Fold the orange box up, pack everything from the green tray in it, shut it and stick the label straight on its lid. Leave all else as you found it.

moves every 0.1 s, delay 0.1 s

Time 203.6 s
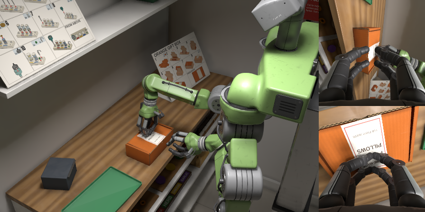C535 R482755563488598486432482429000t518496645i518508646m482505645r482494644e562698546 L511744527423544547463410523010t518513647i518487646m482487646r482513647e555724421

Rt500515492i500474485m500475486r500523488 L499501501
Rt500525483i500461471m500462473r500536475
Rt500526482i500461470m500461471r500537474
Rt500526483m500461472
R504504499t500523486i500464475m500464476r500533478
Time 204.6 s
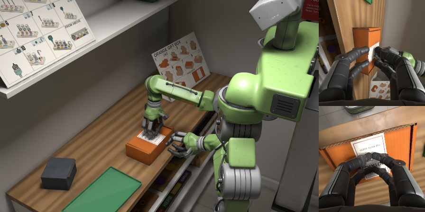C535 R491753557494600493431491428000t518493646i518508646m482507646r482492645e567698542 L510745528423544547463410523010t518513647i518487646m482487646r482513647e555724421

R506513496
R500509501t500499500m500501500
R495507503
R488506508r500498501
R482506512m500502501
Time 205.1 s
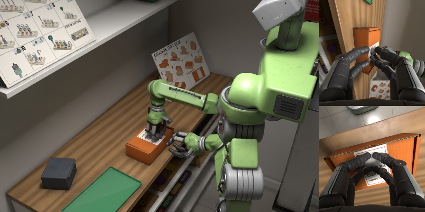C535 R493755556496600496431495428002t519491646i518509646m482508646r482492645e570699540 L511744527423543547463410523010t518513647i518487646m482487646r482513647e555724421

R479505514m500503501r500496502
R478505515t500498501m500504502
R478506515r500495503
R483506512t500497501m500505502r500494503
R492506506
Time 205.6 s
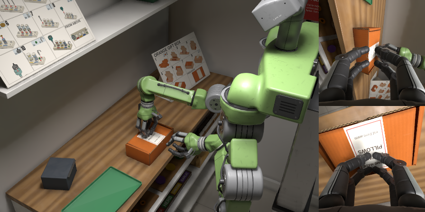C535 R481754563497600496431495428002t519491646i518509647m482508645r482493645e558695544 L511744527423544547463410523010t518513647i518487646m482487646r482513647e555724421

Rm500505502r500493503
Rr500493504
Rt499498501m500505502r500492504
hold
Rm500505502r500491504
R500499502t499491501i500507500m500511502r500484504 Lt500506500i500494500m500494500r500506500
R499484504t500484501i500512500m500519502r500476503 Lt500511500i500488500m500488500r500511500
R498466509499499500500t500482500i500517500m500520500r500469501 Lt500516500i500483500m500483500r500516500
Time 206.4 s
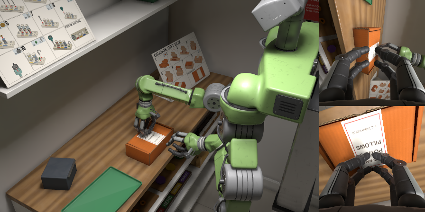C535 R480754563497600496431495428007t518488647i518510647m482513647r482490646e556694545 L511744527423544547463410523012t518514647i518486646m482486646r482514647e555724421

R497452514498497502500t501487499i500516500m500513499r500483498 Lr500513500
R497448518497496502500m500506498r500496498
R497447519497495502500m500501499r500504499
R497460515
R499481507r500503500
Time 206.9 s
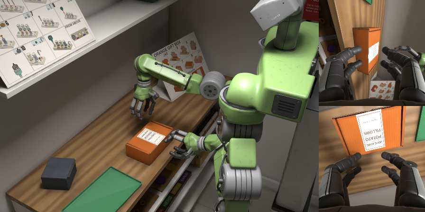C535 R478730571494600492435490424044t519469646i518529647m482531646r482466647e553681550 L510744527423544547463410523044t518530647i518470646m482470646r482530647e555724421

R500496501500499500500
hold
hold
hold
hold
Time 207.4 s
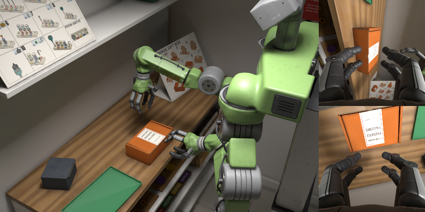C535 R477726573494599491437490423045t519469646i518530647m482531646r482469647e552678551 L510744527423544547463410523045t518530647i518469646m482470646r482530647e555724421

L502499499
R501500499
hold
hold
hold
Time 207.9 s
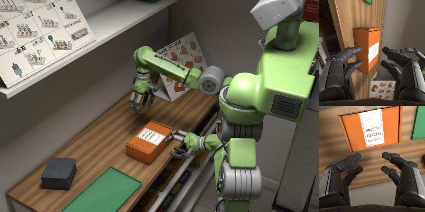C535 R477726573494599491437490423045t519469646i518530647m482531646r482469647e552678551 L511744527423544547463410523045t518530647i518469646m482470646r482530647e555724421

hold
hold
hold
hold
hold
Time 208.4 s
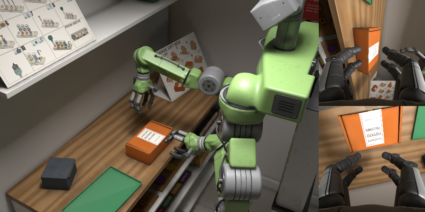C535 R477726573494599491437490423045t519469646i518530647m482531646r482469647e552678551 L511744527423544547463410523045t518530647i518469646m482470646r482530647e555724421

done
